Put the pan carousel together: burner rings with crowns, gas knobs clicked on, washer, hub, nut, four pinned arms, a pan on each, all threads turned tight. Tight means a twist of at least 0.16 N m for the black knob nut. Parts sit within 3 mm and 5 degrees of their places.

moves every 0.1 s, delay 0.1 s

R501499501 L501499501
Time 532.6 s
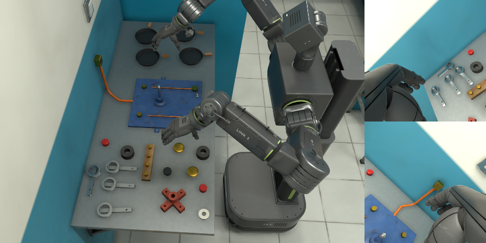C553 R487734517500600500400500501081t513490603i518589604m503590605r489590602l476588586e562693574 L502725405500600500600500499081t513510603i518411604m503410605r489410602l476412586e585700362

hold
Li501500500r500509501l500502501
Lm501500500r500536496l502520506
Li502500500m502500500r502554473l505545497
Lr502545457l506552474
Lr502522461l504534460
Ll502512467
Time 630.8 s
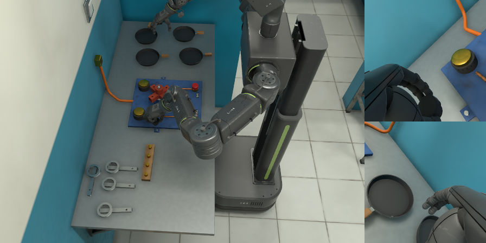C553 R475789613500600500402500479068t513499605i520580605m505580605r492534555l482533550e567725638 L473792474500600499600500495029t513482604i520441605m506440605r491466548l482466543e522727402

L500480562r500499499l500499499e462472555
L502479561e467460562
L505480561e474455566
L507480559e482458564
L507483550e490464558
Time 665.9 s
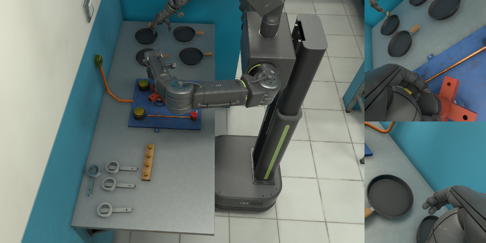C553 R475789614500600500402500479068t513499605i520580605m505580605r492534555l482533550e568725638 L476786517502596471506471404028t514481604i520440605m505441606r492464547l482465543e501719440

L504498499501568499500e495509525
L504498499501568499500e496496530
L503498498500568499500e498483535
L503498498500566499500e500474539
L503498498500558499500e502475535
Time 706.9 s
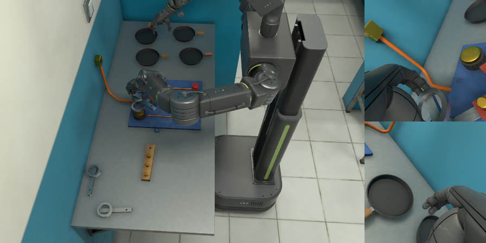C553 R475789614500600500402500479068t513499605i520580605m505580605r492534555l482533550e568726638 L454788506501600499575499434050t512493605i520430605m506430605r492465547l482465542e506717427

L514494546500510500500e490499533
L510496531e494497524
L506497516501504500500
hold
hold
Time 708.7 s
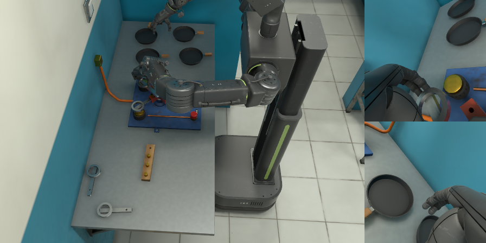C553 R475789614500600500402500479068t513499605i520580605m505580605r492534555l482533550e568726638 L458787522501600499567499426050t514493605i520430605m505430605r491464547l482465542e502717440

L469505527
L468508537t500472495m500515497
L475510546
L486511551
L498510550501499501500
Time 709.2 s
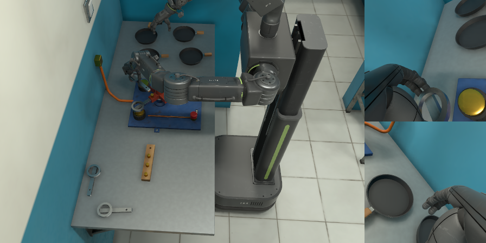C553 R475789614500600500402500479068t513499605i520580605m505580605r492534555l482533550e568726638 L446790534502600498567497426050t513493605i520430605m505430606r491464547l482465542e499724456

L506510545
L508514528e505523529
L508518511e504524511
L508515498
L508508492
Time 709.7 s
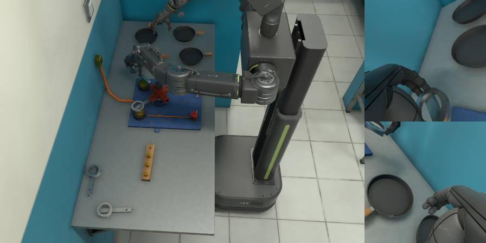C553 R475789614500600500402500479068t513499605i520580605m505580605r492534555l482533550e568726638 L446796551501600498568498427050t513493605i520430605m505430606r491464547l482465542e501734472

L509502490
L510499490
L510498491
L509498491
L506498493
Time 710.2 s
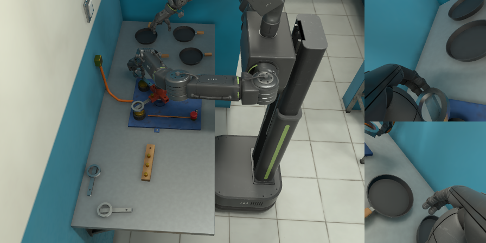C553 R475789614500600500402500479068t513499605i520580605m505580605r492534555l482533550e568725638 L450799548501600499568499427050t513493605i520430605m505430606r491464547l482465542e500734467

Lt499474495i498515499m501518496
hold
Lt498476495i498518498m501520495
hold
hold
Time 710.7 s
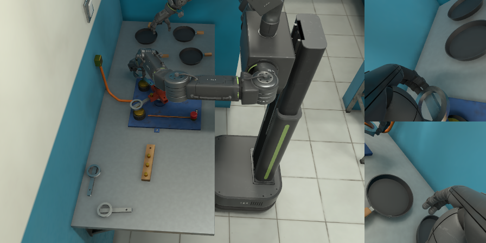C553 R475789614500600500402500479068t513499605i520580605m505580605r492534555l482533550e568725638 L450799547501600499568499427050t514490605i520427605m505427606r491464547l482465542e500734465

L503499496
L501499498t497476495
L499499501
L496498505
L494498508i499516499m500518496
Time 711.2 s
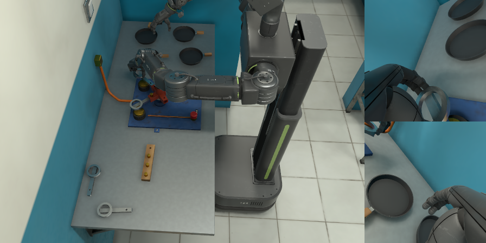C553 R475789614500600500402500479068t513499605i520580605m505580605r492534555l482533550e568725638 L450799547501600499568499427050t514491605i520428605m506428606r491464547l482465542e500734466

L492498509t499472495i499513499m500516497
L493499510e505512517
L493494500e502511507
L493484484e499505486
L495477464500501500500t504472495i498512499m499516496
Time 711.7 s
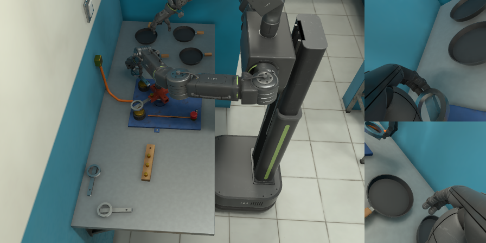C553 R475789614500600500402500479068t513499605i520580605m505580605r492534555l482533550e568725638 L446798551501600499568498427050t509493604i520431606m506430606r491464547l482465542e501738472

L500475450500502500500
L511477444500502500500
L525480445500502500500
L534484454
L537488466499502499500t504472495
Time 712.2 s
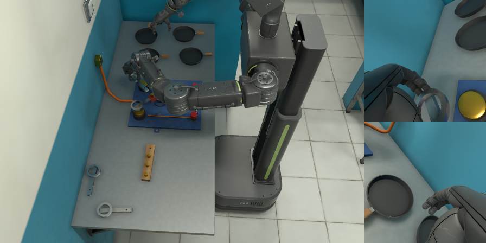C553 R475789613500600500402500479068t513499605i520580605m505580605r492534555l482533550e568726638 L448789531500600499566499425050t510493604i520431606m505430606r491464547l482465542e500734449

L530493478e506493472
L518496489e503495487
Le501497496
hold
hold
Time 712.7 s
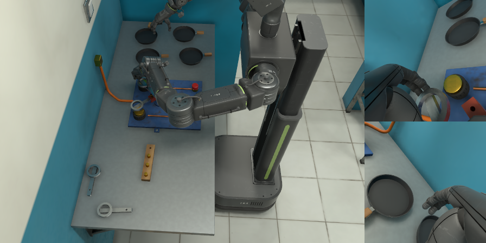C553 R475789614500600500402500479068t513499605i520580605m505580605r492534555l482533550e568726638 L459786522501600498565498424050t512493605i520431606m505430605r491464547l482465542e502731436

hold
L489500507
L477502517
L469506530
L469508540501501500500
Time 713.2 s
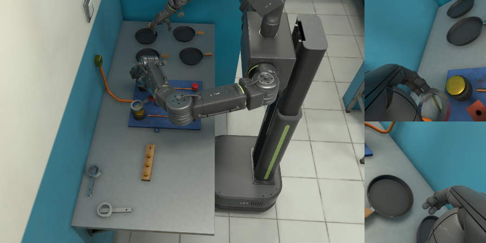C553 R475789613500600500402500479068t513499605i520580605m505580605r492534555l482533550e568726638 L455787524501600498565498424050t512493605i520431606m505430605r491464547l482465542e501732440

L478510549
L489511553e501509562
L501510552
L508509545
L510513529e507517531
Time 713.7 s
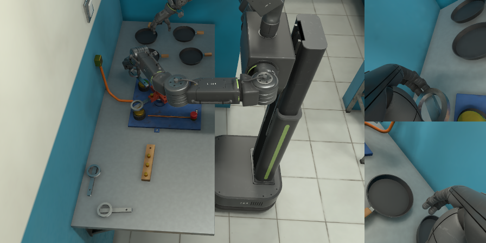C553 R475789614500600500402500479068t513499605i520580605m505580605r492534555l482533550e568726638 L446792545502600499564498423050t512493605i520430606m505430605r491464547l482465542e500736465

L508517512
L507514498
L508508492
L507502493
L505499496
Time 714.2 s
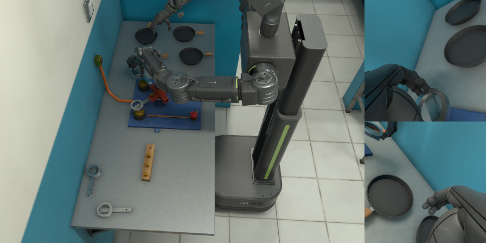C553 R475789613500600500402500479068t513499605i520580605m505580605r492534555l482533550e568726638 L449798551501600499564498424050t512493605i520430606m505430605r491464547l482465542e501742470

hold
hold
hold
L503498495
L506498492
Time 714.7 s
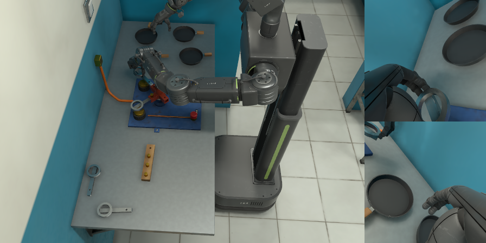C553 R475789614500600500402500479068t513499605i520580605m505580605r492534555l482533550e568726638 L450799551501600499564498424050t512493605i520430606m505430605r491464547l482465542e501742469

L508498490
L508498490501501500500
hold
L503499496
L502499498
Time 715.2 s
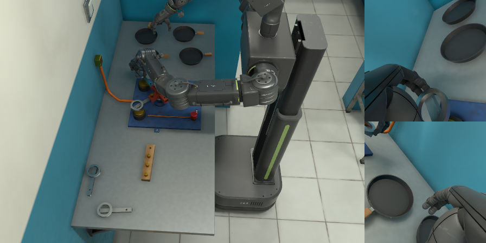C553 R475789614500600500402500479068t513499605i520580605m505580605r492534555l482533550e568726638 L452799548501600500564499423050t512493605i520430606m505430605r491464547l482465542e501742464

hold
hold
L502498498
L506498493
L510498487
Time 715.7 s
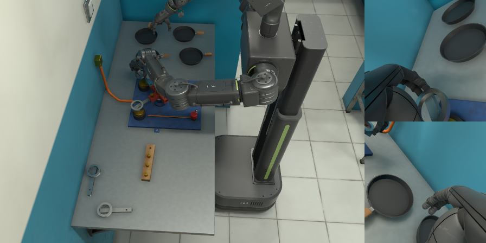C553 R475789614500600500402500479068t513499605i520580605m505580605r492534555l482533550e568726638 L452799547501600500564499423050t512493605i520430606m505430605r491464547l482465542e501742463

L513498483
L512498483500499500500
L506499485500495500500
L498499487500490499500
L491499487499485499500
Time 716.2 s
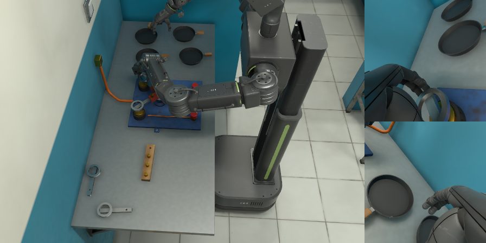C553 R475789613500600500402500479068t513499605i520580605m505580605r492534555l482533550e568726638 L456799541501600500566500425050t512493605i520430606m505430605r491464547l482465542e500742455

L486499483499480500500e499496500
L485498478500476500500e499496497
L484498474500473500500e500499496
L486499471500471500500e500500495
L487499468499469500500e501500494
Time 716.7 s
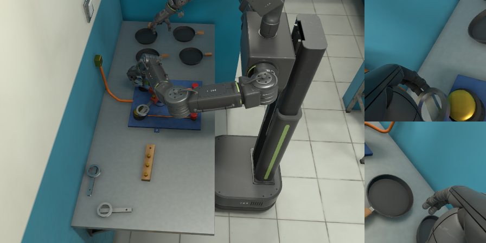C553 R475789614500600500402500479068t513499605i520580605m505580605r492534555l482533550e568726638 L449799533502600500587499451050t513493604i520430606m505430605r491464547l482465542e500741453

L490499465499467500500e501500493
L493499464500466500500e501501493
L497499463500466500500e500498494
L501499463500466499500e499491495
L505499463499466499500e498482496
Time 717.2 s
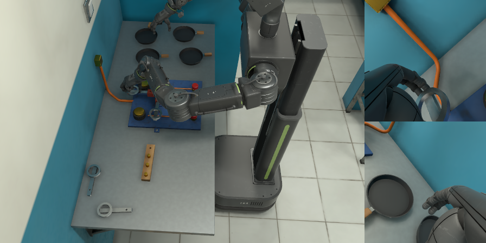C553 R475789614500600500402500479068t513499605i520580605m505580605r492534555l482533550e568726638 L445799518501600501600499500050t513492604i520430606m505429605r491464547l482465542e501741449

L508499465499467499500e497478499
L511499467499468500500e497476501
L513499469499470500500e498477501
L514498473500473499500e498472504
Re496498499 L515499476500475499500e499471508
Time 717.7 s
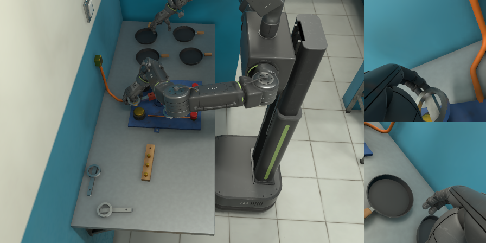C553 R475789614500600500402500479068t513499605i520580605m505580605r492534555l482533550e568726638 L448799503500600502588499547050t513492604i520429606m505429605r491464547l482465542e500732447

L514498481499479499500e499473511
L512499485499483499500e500481508
L508498491e500487507
L505498495500495499500
hold
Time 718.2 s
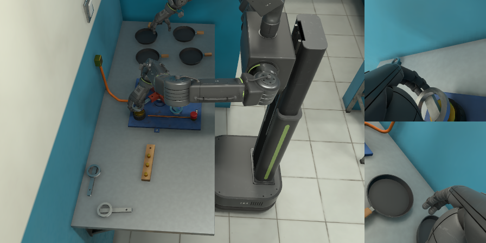C553 R475789614500600500402500479068t513499605i520580605m505580605r492534555l482533550e568725638 L452799497501600501573499568050t513492604i520430606m505429605r491464547l482465542e499722450

hold
L501499500500500500500
Lt500479497i499511499m500513498
Lt500493500i500504500m500504500
Lt500501500i500499500m500499500
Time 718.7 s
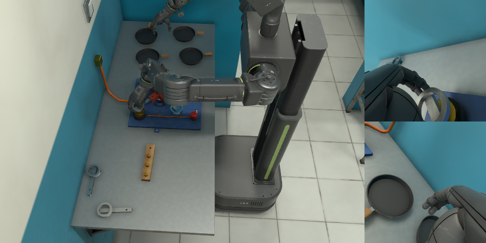C553 R475789614500600500402500479068t513499605i520580605m505580605r492534555l482533550e568725638 L453799496501600501573499569050t513492604i520429606m505429606r491464547l482465542e499721450

Lt500501500i500499500m500499500
Lt500501500i500498500m500498500
Lt500502500i500498500m500498500
Lt500506500i500494500m500495500r500501501l500500501
Lt500508500i500491500m500493500r500501504
L501500498t500506500i500493500m500495500r500501503l500501503
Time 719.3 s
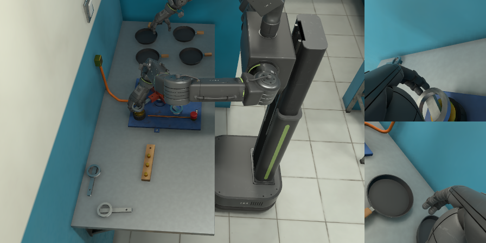C553 R475789614500600500402500479068t513499605i520580605m505580605r492534555l482533550e568725638 L453799497501600501573498569058t513496605i520425606m505425606r491464547l482465543e499721450

Li500498499m500498499r500501505l501503504
L501498498t500499500i500502499l501502505
L502490497500502500500t500499500r500501504l500500503e501490499
L503483492500505500500l500499502e503477495
L506485479500511500500l500500502e506472482
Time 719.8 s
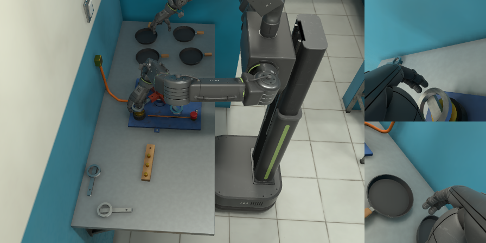C553 R475789614500600500402500479068t513499605i520580605m505580605r492534555l482533550e568725638 L453798496501600501573498568068t513501605i520421605m505420605r491466553l482467548e500720450

L509493466500517500500r500500501e510476465
L512502453500524500500e515485447
L514506445500528500500e521497433
L516509442500531500500e529513422
L517510442500532500500e539523418
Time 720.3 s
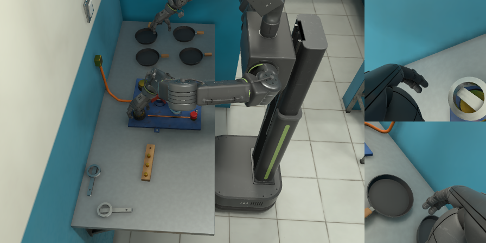C553 R475789614500600500402500479068t513499605i520580605m505580605r492534555l482533550e568725638 L456795481501600501589499545068t513501605i520421605m505420605r491466555l482467550e505711432

L517510441500532501500e549531420
L517509441500531501500e556532429
L516509441500531501500e560528439
L515509443500530501500e558521452
L513508450500526501500e548514466
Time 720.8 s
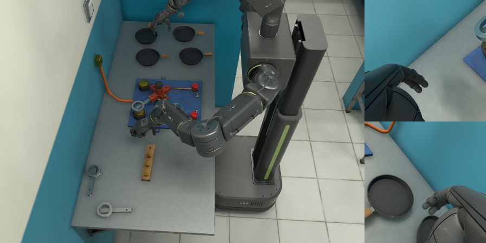C553 R475789613500600500402500479068t513499605i520580605m505580605r492534555l482533550e568726638 L463800455501600501600499497068t513501605i520421605m505420605r491466555l482467550e527723398

L510506460500520501500
L506503476500512500500
L503501489500506500500
hold
hold
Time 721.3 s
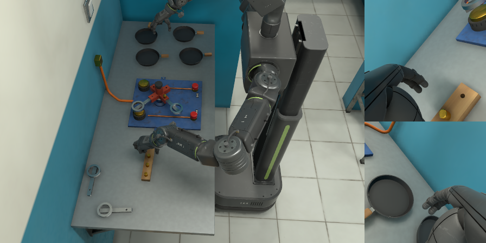C553 R475789613500600500402500479068t513499605i520580605m505580605r492534555l482533550e567725638 L467802440500600501595500469068t513501605i520421605m505420605r491466555l482467550e541726389

hold
Lt500498500i500505500m500503500
Lt500492500i500510500m500509500
Lt500489500i500514500m500512500
Lt500489500i500511500m500512500
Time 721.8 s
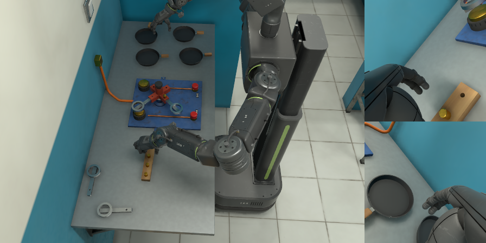C553 R475789613500600500402500479068t513499605i520580605m505580605r492534555l482533550e567725638 L467802440500600501595500469058t513497605i520427605m505426605r491466555l482467550e542726388

Lt500490500i500506500m500505500
Lt500497500i500503500m500505500
Lt500497500
Lm500502500
Lt500489498i499506499m500505499r500500499l501500499
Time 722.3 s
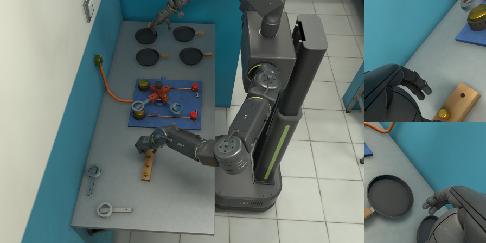C553 R475789613500600500402500479068t513499605i520580605m505580605r492534555l482533550e567725638 L467802440500600501595500469038t513487605i520436605m505436605r491466555l482467550e542726388

Lt500497500i500501500m500501500r501500500l501500500
Lt500501500i500499500m500499500
Lt500504501i500497501m500498501r500500501
hold
Lt500501500
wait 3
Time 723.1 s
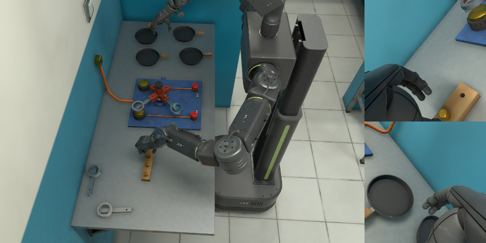C553 R475789613500600500402500479068t513499605i520580605m505580605r492534555l482533550e567725638 L467802440500600501595500469036t513485605i520437606m505436606r492466556l482467550e542726388

L501507500499500500500t500497500i500503500m500503500
L502515500t500495500i500506500m500506500
L502522501t500495500
L502523501t500495500i500506500m500506500
L502520500t500496500i500506500m500506500
L501516499t500496500i500506500m500506500
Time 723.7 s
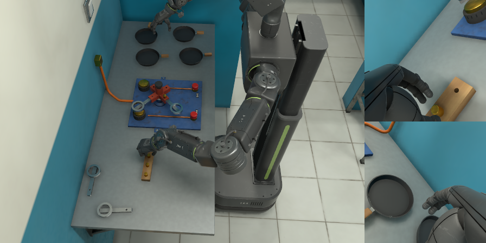C553 R475789613500600500402500479068t513499605i520580605m505580605r492534555l482533550e567725638 L467809440500600500595500469025t513480605i520443606m505442606r492466556l482467550e539729390

L501509500t500495500i500506500m500506500
L501504500i500506500m500506500
Lt500495500i500506500m500506500
Lt500495500i500506500m500502500
Lt500500499i500507499m500500499
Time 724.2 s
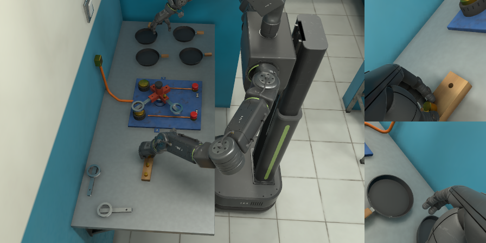C553 R475789613500600500402500479068t513499605i520580605m505580605r492534555l482533550e567725638 L468813440500600500595500469011t513474605i520451606m505451606r492466556l482467550e538731390

Lt500496498i499503498m500503498
Lt500491497i499504498m500506497r500500498l500499499
Lt501489497i499502498l500500498
Lr500500497
Lt501491498i499503499l500500498
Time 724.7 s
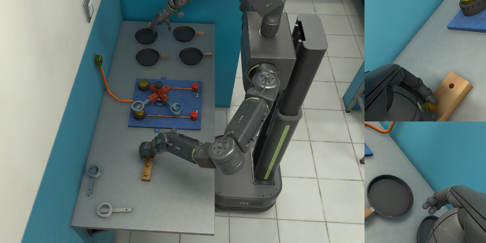C553 R475789613500600500402500479068t513499605i520580605m505580605r492534555l482533550e567725638 L468814440500600500595500469008t513473604i520454605m505452605r492466554l482467549e538731390

Li499504499r500500498l501500498
L501497500r500500498
L501485501t501491497r500500498l501499498
L501472504t501490497r500500498l500500498
L501468515500503501500m500506498r500500498
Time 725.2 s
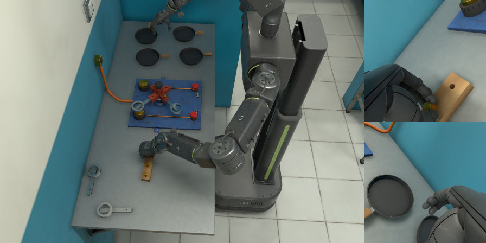C553 R475789613500600500402500479068t513499605i520580605m505580605r492534555l482533550e567725638 L468812440500600500595500469008t513473604i520454605m505452605r492467551l483467546e539730390

L501472528500507500500i499505498r500500498l500500498
Re499500499 L501477544500511500500r500499498e479488512
L501478555500513500500
L501479561500514500500t501489497l500499499
L502480563500514500500r500499499
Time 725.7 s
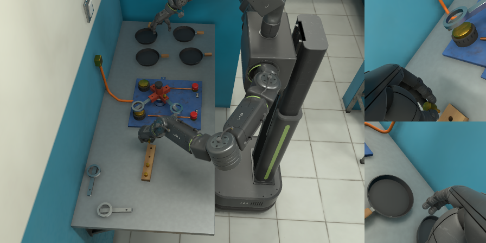C553 R475789613500600500402500479068t513499605i520580605m505580605r492534555l482533550e567725638 L467800454500600500591500459007t513473604i520454605m506452606r492466548l482467544e534725393

L502479563500515500500e465487530
L502479563500515500500m499507497l500499500e466486532
L502479562500515500500t501488496i498505498r499499499e467484536
L502480562501515500500e469487538
L502480561501515500500e471487541
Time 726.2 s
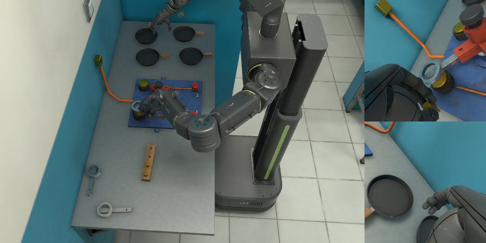C553 R475789613500600500402500479068t513499605i520580605m505580605r492534555l482533550e567725638 L468791482500600499579499439007t513473604i520454605m505452606r492465547l482465543e519720406

L502480560501514500500e474488541
L502485552500512500500e478490539
L502492541500510500500
L502505525
L501515512501503500500
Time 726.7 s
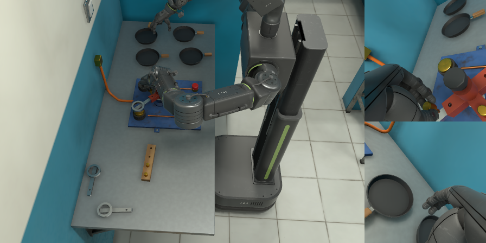C553 R475789614500600500402500479068t513499605i520580605m505580605r492534555l482533550e567725638 L468784507500600499565499424007t514473604i520453605m505452606r491464547l482465543e508715423

L501515503
L501508500
hold
hold
hold
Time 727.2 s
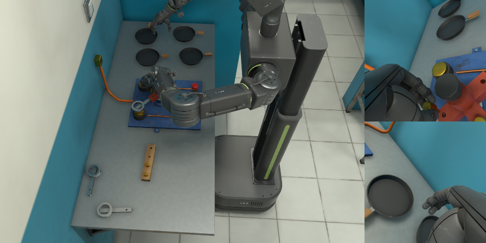C553 R475789613500600500402500479068t513499605i520580605m505580605r492534555l482533550e568725638 L468788511500600499563499423007t514473604i520453605m505452606r491464547l482465543e506718426

L500505498501500501500
L500510497t499489497i499506498r500499500
L500512497
L501511498
L501510499
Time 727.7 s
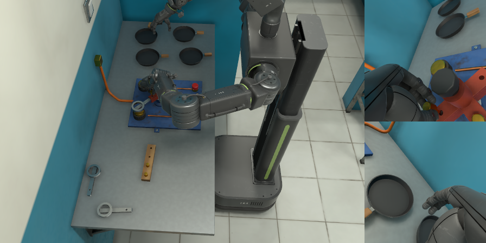C553 R475789614500600500402500479068t513499605i520580605m505580605r492534555l482533550e567725638 L468792510500600500563500423007t513473604i520454605m505452606r491464547l482465543e506720426

L501510500
L501510499500501500500
L501510499
L501507499t501488496i499505498
hold
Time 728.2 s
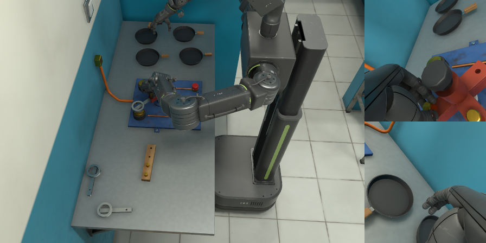C553 R475789614500600500402500479068t513499605i520580605m505580605r492534555l482533550e568725638 L468797510500600500563500422007t513473604i520454605m505452606r491464547l482465543e505723427

hold
hold
L501500499t500494498i499503499m500504498
Lt499500500i500501500m500501500
Lt500501500i500499500m500499500
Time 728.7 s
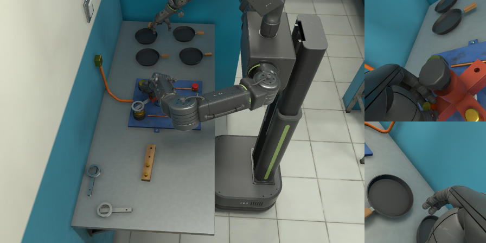C553 R475789614500600500402500479068t513499605i520580605m505580605r492534555l482533550e568725638 L468797511500600500563500422008t513473604i520454605m505452606r491464547l482465543e505724427

Lt500501500i500498500m500498500
Lt500501500i500497500m500497500
Lt500502500i500497500m500497500
Lt500508500i500488500m500489500r500502502l500500501
Lt500510500i500482499m500484499r500501502l501502503
Lt500507500i499482499m500484499r500502505l501502504
